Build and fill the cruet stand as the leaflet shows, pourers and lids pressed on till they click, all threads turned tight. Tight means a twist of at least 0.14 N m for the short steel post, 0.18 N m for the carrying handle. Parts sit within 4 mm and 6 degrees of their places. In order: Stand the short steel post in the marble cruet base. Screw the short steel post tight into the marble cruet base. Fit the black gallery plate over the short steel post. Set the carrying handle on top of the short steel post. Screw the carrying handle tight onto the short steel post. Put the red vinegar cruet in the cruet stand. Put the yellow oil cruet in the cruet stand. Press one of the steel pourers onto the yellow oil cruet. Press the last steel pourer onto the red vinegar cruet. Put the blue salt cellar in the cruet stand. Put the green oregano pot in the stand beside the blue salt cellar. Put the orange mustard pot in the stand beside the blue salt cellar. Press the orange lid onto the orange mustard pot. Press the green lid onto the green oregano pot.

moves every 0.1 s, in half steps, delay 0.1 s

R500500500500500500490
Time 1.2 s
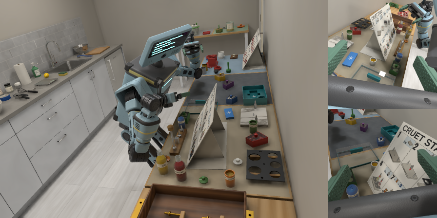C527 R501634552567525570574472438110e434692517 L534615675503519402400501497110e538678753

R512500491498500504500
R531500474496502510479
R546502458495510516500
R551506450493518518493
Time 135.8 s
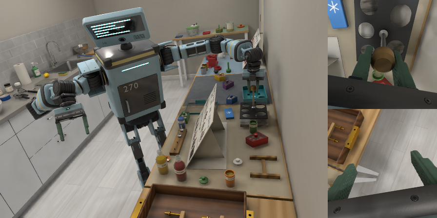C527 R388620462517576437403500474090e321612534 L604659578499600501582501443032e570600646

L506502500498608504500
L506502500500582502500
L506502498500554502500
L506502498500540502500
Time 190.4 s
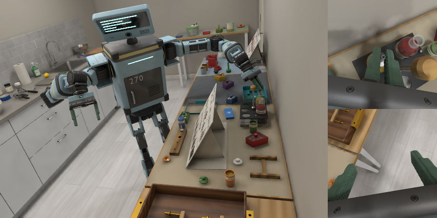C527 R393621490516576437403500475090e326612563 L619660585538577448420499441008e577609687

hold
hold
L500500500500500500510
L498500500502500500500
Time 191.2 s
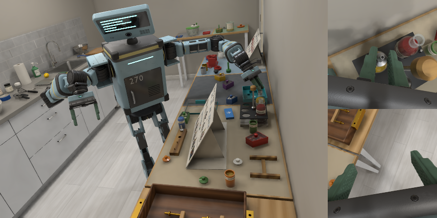C527 R393620490516576437403500475090e326612563 L618660585538577449420500441018e577609686

L487448513500500500503
L471426519
L451418516502500500506
L435420511502500502500
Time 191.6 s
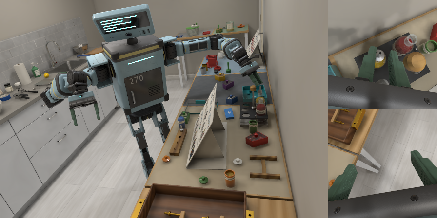C527 R393620490516576437403500475090e326612563 L614648588538577449420500440027e576606691

L424428504504500502507
L414442502504500502500
L406450497504500504500
L400462493504502504500e501480480
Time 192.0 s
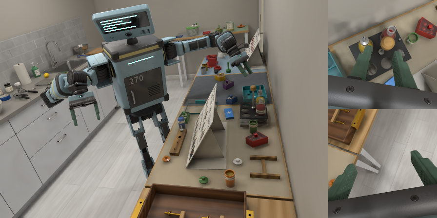C527 R393620490516576437403500475090e326612563 L597634589537578450420500440034e576603691

L396470491506504502500
L394480489506508502500
L393494487504512504500
L393502485504514504500
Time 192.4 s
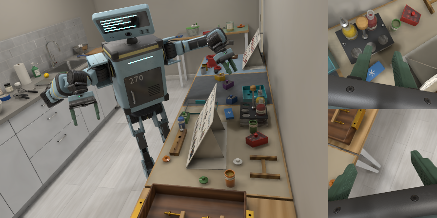C527 R393620490516576437403500475090e326612563 L574628587533581451417500444034e576600685

L393510485504514502500e500488454
L395520483502514500500e498488450
L397526483500516500500
L399534481500516502500
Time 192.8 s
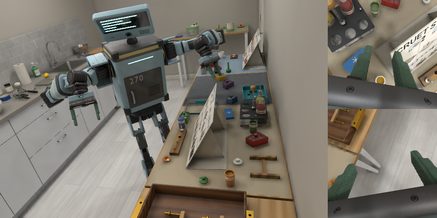C527 R393620490516576437403500475090e326612563 L551631584528582450412501453034e576598674

L401542481500516502500
L407550481500516500500
L409556481498516500500e487514435
L413562482498518502500e481518435
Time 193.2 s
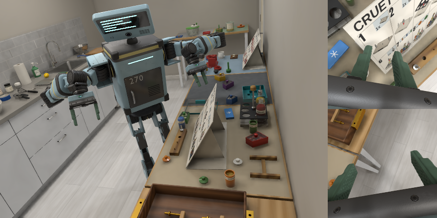C527 R393620490516576437403500475090e326612563 L530640580521582447407501464034e574600660

L417566482500516502500e479526433
L421572482500516500500e477536433
L425576482498516500500e473544437
L431580483498516500500e473548443
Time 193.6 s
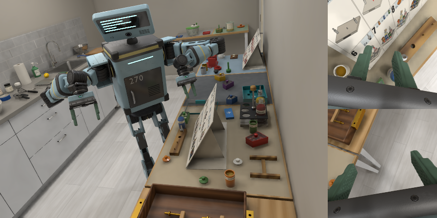C527 R393620490516576437403500475090e326612563 L513655575514582444403500475034e569608645

L435584483498514500500e469552448
L441584483498512502500e468554454
L449578485498510502500
L460570492500508500500
